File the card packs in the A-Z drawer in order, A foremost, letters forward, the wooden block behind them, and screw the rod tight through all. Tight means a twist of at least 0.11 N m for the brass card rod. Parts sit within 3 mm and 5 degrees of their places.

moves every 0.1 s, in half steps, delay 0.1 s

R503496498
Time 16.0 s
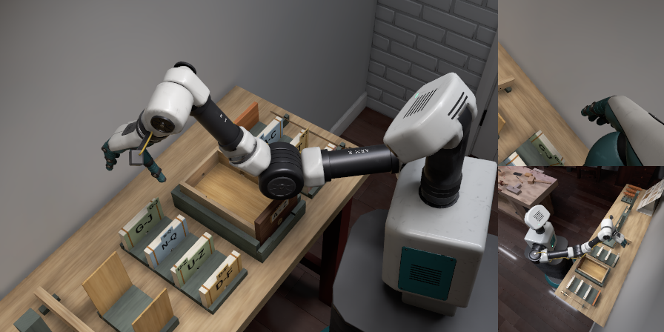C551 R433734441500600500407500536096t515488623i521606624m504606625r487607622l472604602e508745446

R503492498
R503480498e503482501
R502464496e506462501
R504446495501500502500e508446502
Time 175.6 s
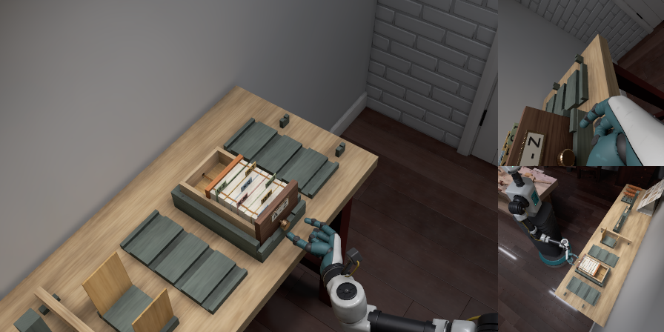C551 R521799445421500562558535573042t514508624i515585625m506544570r490540562l478540556e612784364

R571488536r500500502
R553490527
R529492514l500500501
hold
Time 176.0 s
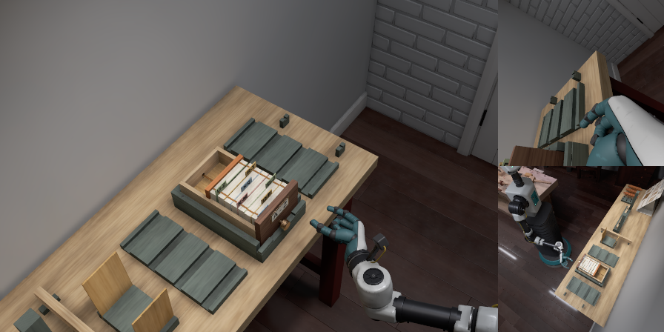C551 R535797452421500562558536574042t515508625i515585626m506543574r490540566l479539559e626783370

hold
hold
hold
R499498498
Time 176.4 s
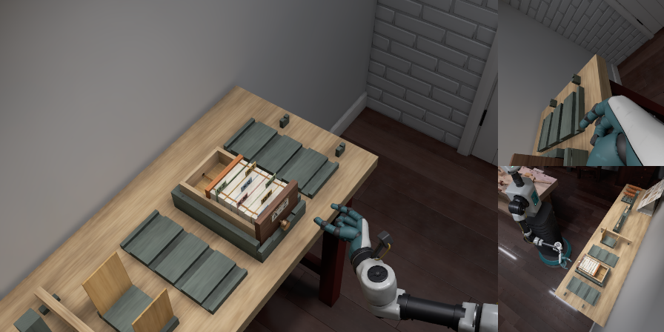C551 R536797453421500562558535573042t515508625i515585626m506543574r490540566l479539560e627783371

R497500499
hold
hold
hold
hold
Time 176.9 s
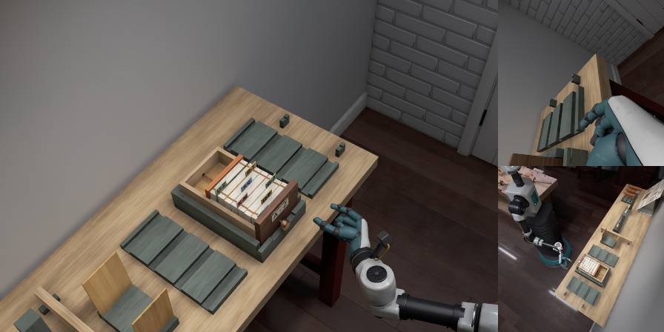C551 R536797453421500562558535573042t515508625i515585626m506543574r490540566l479539560e627783371

hold
hold
hold
hold
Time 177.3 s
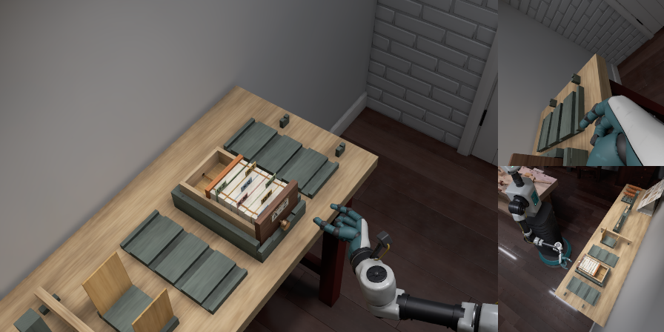C551 R536797453421500562558535573042t515508625i515585626m506543574r490540566l479539560e627783371

hold
hold
hold
hold
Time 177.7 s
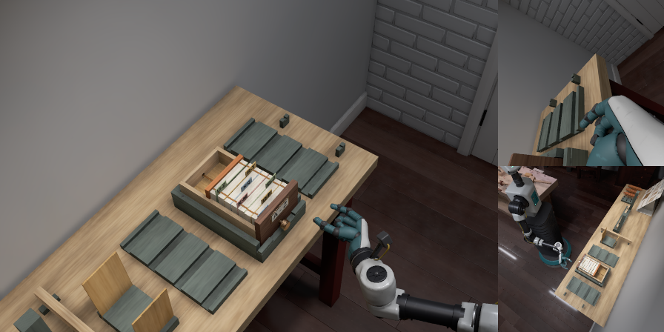C551 R536797453421500562558535573042t515508625i515585626m506543574r490540566l479539560e627783371

done
